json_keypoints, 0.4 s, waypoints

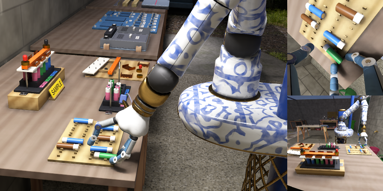R 400 258 31, 48 1 -88, -88 -1 -48, 61, tips 0 -61 147, 20 24 148, -21 9 147. Base. Camera 269 1100 557, 6 -92 -39, -99 -9 5
{"arm": {"points": [342.5, 257.5, 136.5, 435.3, 259.0, 50.3, 364.1, 257.8, 11.7], "thumb": [0.0, -61.2, 147.0], "index": [20.2, 24.3, 147.5], "middle": [-20.8, 8.8, 147.2]}, "base": [0.0, 0.0, 0.000]}

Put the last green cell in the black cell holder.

{"arm": {"points": [342.4, 257.2, 136.7, 432.2, 258.7, 48.9, 367.1, 257.7, 13.5], "thumb": [0.0, -61.7, 147.0], "index": [19.0, 11.3, 146.3], "middle": [-18.3, 10.1, 147.0]}, "base": [0.1, -0.1, 0.000]}
